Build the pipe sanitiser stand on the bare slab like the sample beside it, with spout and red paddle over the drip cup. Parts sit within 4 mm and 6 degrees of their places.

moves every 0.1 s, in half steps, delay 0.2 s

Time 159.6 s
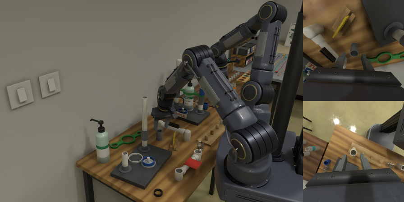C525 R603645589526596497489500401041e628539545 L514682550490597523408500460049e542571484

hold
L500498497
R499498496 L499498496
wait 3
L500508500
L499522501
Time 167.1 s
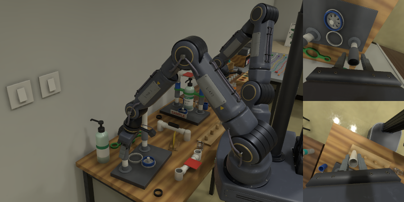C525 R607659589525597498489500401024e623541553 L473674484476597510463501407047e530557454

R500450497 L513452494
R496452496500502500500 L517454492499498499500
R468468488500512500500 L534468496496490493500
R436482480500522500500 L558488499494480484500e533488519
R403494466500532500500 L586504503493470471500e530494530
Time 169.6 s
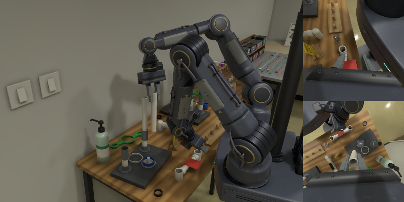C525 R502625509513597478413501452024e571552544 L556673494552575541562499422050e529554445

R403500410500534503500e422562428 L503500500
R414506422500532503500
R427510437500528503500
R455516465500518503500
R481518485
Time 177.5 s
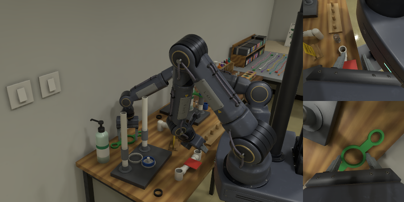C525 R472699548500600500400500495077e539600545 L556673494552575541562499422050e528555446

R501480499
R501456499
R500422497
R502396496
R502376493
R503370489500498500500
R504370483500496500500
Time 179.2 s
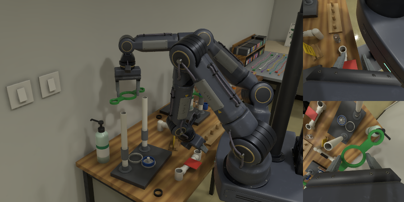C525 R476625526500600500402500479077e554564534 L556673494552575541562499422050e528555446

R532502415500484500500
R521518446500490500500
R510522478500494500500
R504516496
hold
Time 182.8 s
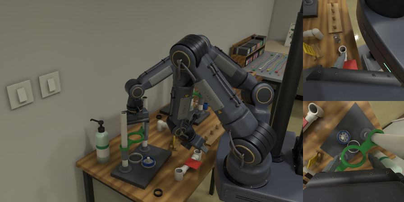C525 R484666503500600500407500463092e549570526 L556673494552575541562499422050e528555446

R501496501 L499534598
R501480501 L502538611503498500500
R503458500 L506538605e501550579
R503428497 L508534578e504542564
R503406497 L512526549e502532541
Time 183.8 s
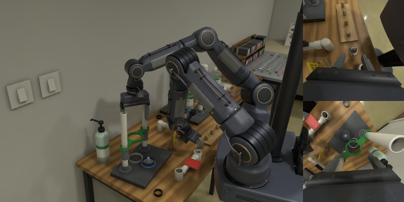C525 R484645503500600500407500463092e555561527 L557686524552574542563500422050e527570469

R505404503500502500460
R524426527496514498466
R545448553490528498500
R565478579486540496500
R573504588483544496500e572462575
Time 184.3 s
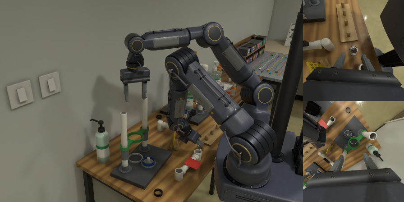C525 R484620503500600500407500464062e561556527 L557686524552574542563500422050e527570469

R578526593483548496500e579466577
R579536588483548499500e580472562
R579544585484548501500
R579548585486548502500 L501498499
R578552581486546502500
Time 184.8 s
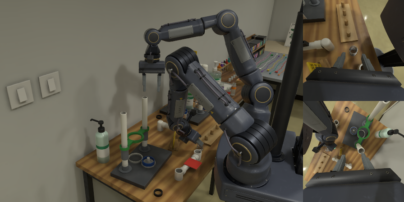C525 R503620526499599485400500505050e580546544 L557686524552574542563500422050e526570469

R579554579486548505500
R584554575487548506500
R585552571487548506500
R587550567490548507500
R590548564490548507500
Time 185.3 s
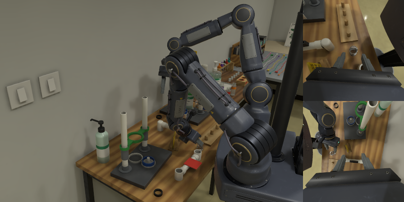C525 R524634547486596475411500547050e601542552 L557686524552574542563500422050e527570469

R594546560491548508500
R600546561494550508500
R599542559495550507500
R597540561495550507500
R594540566497552508500
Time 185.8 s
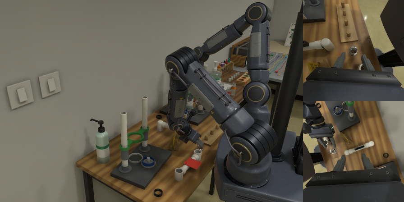C525 R547647564469592476440500580050e618540551 L557686524552574542563500422050e527570469

R595540573498554507500
R588538580498552507500
R580538589498550507500
R575540599501552507500
R569540604501552507500
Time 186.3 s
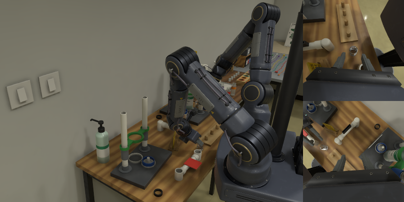C525 R571657582454589491482501598050e623540551 L558686524552574542563500422050e527570469

R565540608501552507500
R558540612504550507500
R552544615504548507500
R545548616504546507500
R534554612504542507500
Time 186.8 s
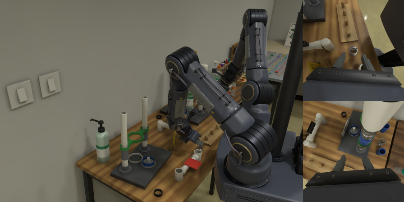C525 R587667607450586511523501597050e618548566 L557686524552574542563500422050e527570469

R521556602505538506500
R507548574504526504500
R493536544503514503500
R489516515
R494504503
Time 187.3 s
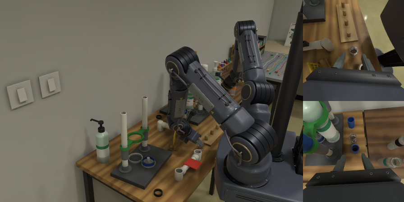C525 R597681635453582532557501582050e615564583 L557686524552574542563500422050e526570469

hold
R499498499
hold
hold
L500498497
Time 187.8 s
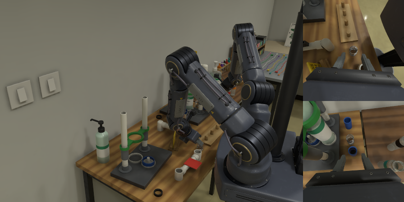C525 R596685638453582534559500581050e614566585 L557686524552574542563500422050e527570469

R497498497
L499498496
hold
hold
hold
R496508501
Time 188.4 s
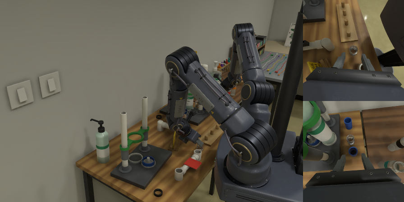C525 R595685638453582534559500581050e614566585 L557685524552574542563500422050e526570469

R490520504
R481536509
R475544514501500499500
R478538514
R484526509500500500471
R491516505500502500500
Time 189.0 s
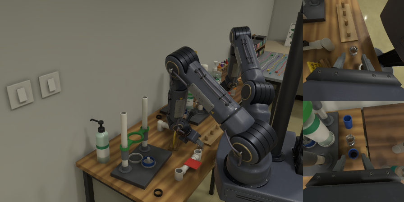C525 R592691641453582534559500581050e612572589 L557685524552574542563500422050e526570469

hold
R499500499
hold
hold
hold
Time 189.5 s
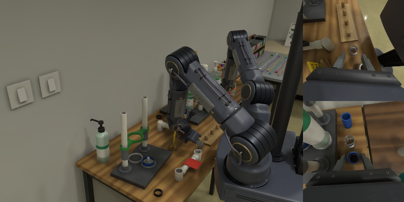C525 R589696642454582534560500580050e611576592 L557685524552574542563500422050e526570469

R501498499
hold
hold
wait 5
R502482496
R503464492500496500500
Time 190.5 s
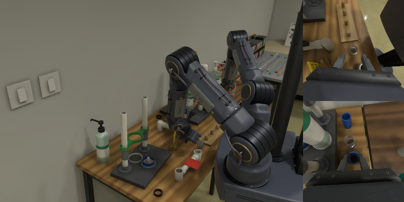C525 R589696643454582534560500580033e611576592 L557685524552574542563500422050e526570469

R506448468500488500500
R509442438500478500500
R508442407500464500500
R503446384500452500500
R494450374500448500500
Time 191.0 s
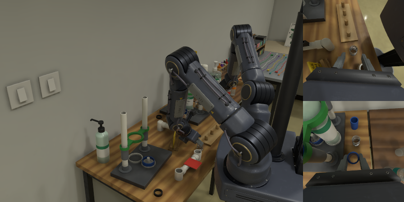C525 R591686634451582529551500586033e612568586 L557685524552574542563500422050e526570469

R484450372499446501500
R468446378499446501500
R454442383499444501500
R439438396500448500500
R427434407500450500500
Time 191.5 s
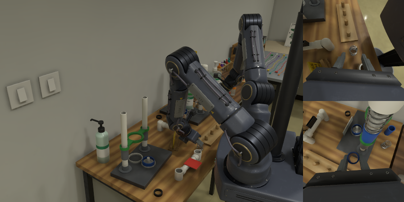C525 R587674607443582508513500599033e617553573 L557685524552574542563500422050e526570469

R417430416500454500500
R413428424500456500500
R408428430500458500500
R406428434499460501500
R404430435499464501500
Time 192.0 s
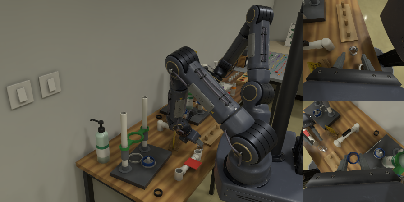C525 R566655582446582481466499594033e619543556 L557685524552574542563500422050e526570469

R402430435500464500500
R402434435500466500500
R399434435499466501500
R400438434499468501500
R399440429499468501500
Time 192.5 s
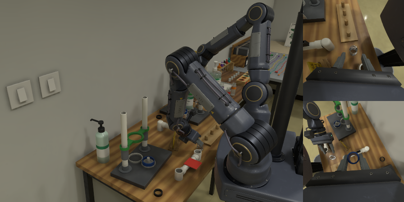C525 R541638566455582465438500579033e619541552 L557685524552574542563500422050e527570469

R403444425500468500500
R405448421501468501500
R407452414500470503500
R411458410499472501500
R416464403499472501500
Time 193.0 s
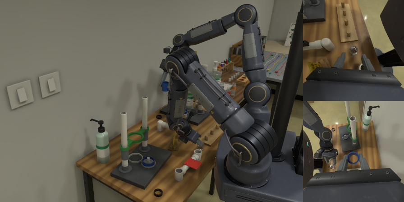C525 R515624548467582454418500557033e604543554 L557685524552574542563500422050e527570469

R419470398500472500500
R422476390500474500500
R427480386501476501500
R431486382500476503500
R437492382499476501500
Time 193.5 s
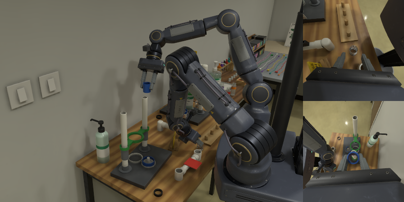C525 R494616522480582447407501536033e583548551 L557685524552574542563500422050e527570469

R439498378499476501500
R445504382499480501500
R455510390500482500500
R467514409500486500500
R480518442500492503500
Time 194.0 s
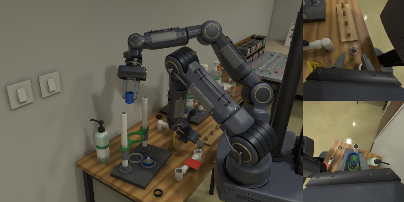C525 R478616492491582443401501516033e562557538 L557685524552574542563500422050e527570469

R491518475
R499510496499500501500
hold
R503500500
hold
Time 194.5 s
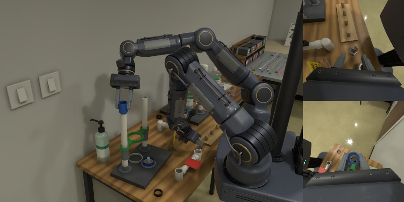C525 R473620482494582443401500511033e554564531 L557685524552574542563500422050e527570469

hold
R501502501
R503506503
R503510503
R503510500
R501510499
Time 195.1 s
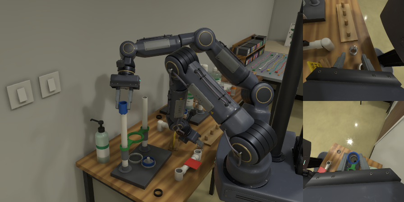C525 R473621482494582443401500511033e554564531 L557685524552574542563500422050e527570469

R501510499
hold
R503502500
hold
hold
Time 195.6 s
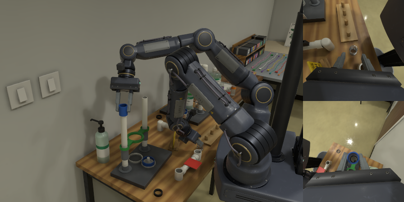C525 R473623482494582443401500511033e553564531 L557685524552574542563500422050e527570469

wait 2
R501516499
R501538499e490516509
R501564499e484522512
R501578499 L503500500
R503588497 L510508505
R503588497 L515520511
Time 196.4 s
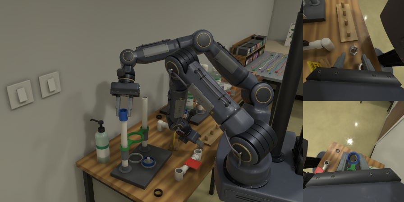C525 R473630482494582443401500511033e552566533 L557685524552574542563500422050e527570469

R501588501 L524534518
R501584501 L530542524
R503568500 L529538523
R501546499501500501515 L522528515499500501470
R501526499 L514516509
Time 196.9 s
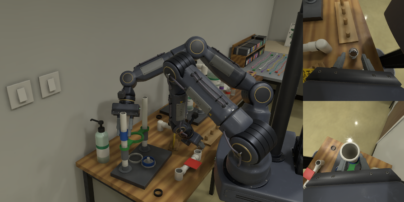C525 R473654482494582443401500511033e547574534 L562692527552574542563500422050e525576473

R503514497 L508508503
L503502500
hold
hold
hold
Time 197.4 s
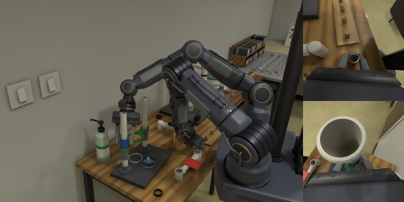C525 R473661482493582443401499511048e545577534 L564696530552575542563500422032e525580476

hold
R502482511
R504464526 L501498499
R506440543 L501488499
R508422554 L501472499501506501500
R509406570500502500500 L497456494503520500500
R510402583500504500500 L491446487500538500500
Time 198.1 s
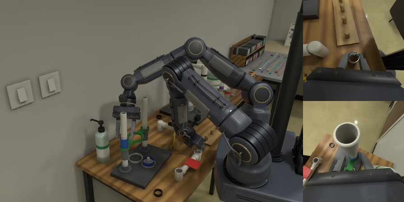C525 R474654487493582443401500511048e548574537 L564695530552575542563500422032e525579476

R510404595499508499500 L483438478500556500500
R511412603499512499500 L476434470500568500500
R514426614499518499500 L469432463500574500500
R516442620499524501500 L465434458497576500500
R521456629499530501500 L460434453499576501500
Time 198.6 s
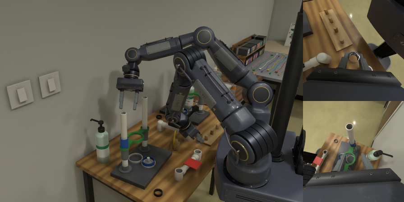C525 R476631509490582443401500516048e558564546 L561681526564574521530501405032e535569477

R529466625497534500500 L459436448500574500500
R536468624497538500500 L452436441500574500500e511492501
R543466623499542501500 L448436436499574499500e513490499
R550460619499542501500 L443438433499574499500
R556452614499542501500 L439438432500574500500
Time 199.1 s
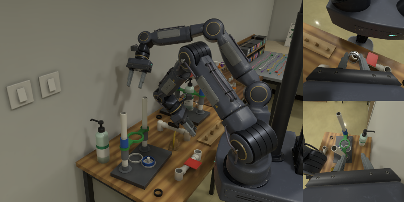C525 R482619541475580446409500542048e572557556 L550665514563575478466500406032e539566477

R561442610499540501500 L433438431500574500500
R562434603499538501500 L428438435501572499500
R564430598500536500500 L425440441500572497500
R566426597500536500500 L420440443499572499500
R570426593500536500500 L419442452500572500500
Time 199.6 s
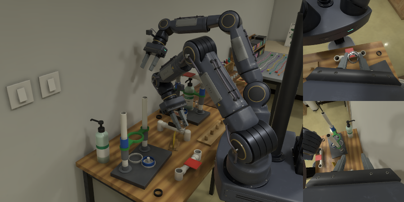C525 R496607571456579457430500572048e591549560 L534649498537575445417500444032e542560473

R571428592499536501500 L416442457500572500500
R574428592499534501500 L414442464500574500500
R574432592500534500500 L414444473500572500500
R578436593501536501500 L412444480500572500500
R581440594501536501500 L409446482500572500500
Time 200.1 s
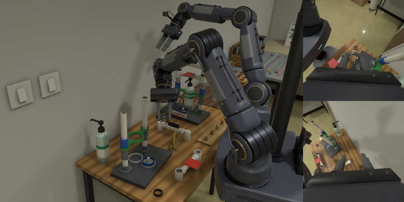C525 R514588596444578473457501590048e605545558 L512634486497574433400500505032e544552463

R584452594500536503500 L410448487500572500500
R588464598500538503500 L410450492500572500500
R592484600501538501500 L408454496501574501500
R591506598500538500500 L412464498501570501500
R584542588501534501500 L429484499500558500500
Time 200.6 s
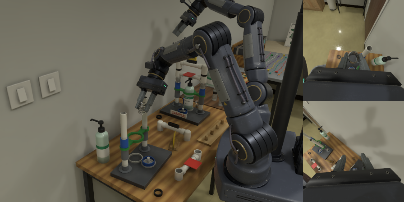C525 R535575621437577492488500599048e611544559 L489620483458574448422501563032e545545449

R576574579500530503500 L449504500500544500500
R564600566500526503500 L472520501500528500500
R552612552501522501500 L487524501
R540624539501518501500 L499520499
R535628530501514501500 L500508497503500500500
